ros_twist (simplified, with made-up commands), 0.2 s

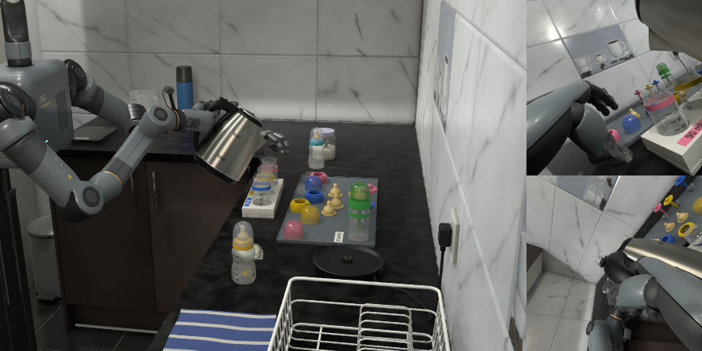R 503 295 284, 14 99 9, 94 -10 -33, 0, tips 39 70 99, 23 42 108, 6 30 77, -13 33 64. L 693 427 86, 50 -50 -71, -67 29 -68, 68, tips 16 -4 123, 27 -88 125, 6 -89 125, -13 -40 67. Base. Camera 837 -1664 727, -8 94 -32, 100 8 -1

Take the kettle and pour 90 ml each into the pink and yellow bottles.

right_twist: {linear: {x: -0.005, y: -0.001, z: 0.004}, angular: {x: 0.00, y: 0.00, z: 0.00}}
right_gripper: {position: 0.000}
right_thumb: {thumb_x: 0.000, thumb_y: 0.000, thumb_z: 0.000}
right_index: {index_x: 0.000, index_y: 0.000, index_z: 0.000}
right_middle: {middle_x: 0.000, middle_y: 0.008, middle_z: -0.010}
right_ring: {ring_x: 0.000, ring_y: 0.000, ring_z: 0.000}
left_twist: {linear: {x: 0.000, y: 0.000, z: 0.000}, angular: {x: 0.00, y: 0.00, z: 0.00}}
left_gripper: {position: 0.068}
left_thumb: {thumb_x: 0.000, thumb_y: 0.000, thumb_z: 0.000}
left_index: {index_x: 0.000, index_y: 0.000, index_z: 0.000}
left_middle: {middle_x: 0.000, middle_y: 0.000, middle_z: 0.000}
left_ring: {ring_x: 0.000, ring_y: 0.000, ring_z: 0.000}
cmd_vel: {linear: {x: 0.000, y: 0.000}, angular: {z: 0.00}}
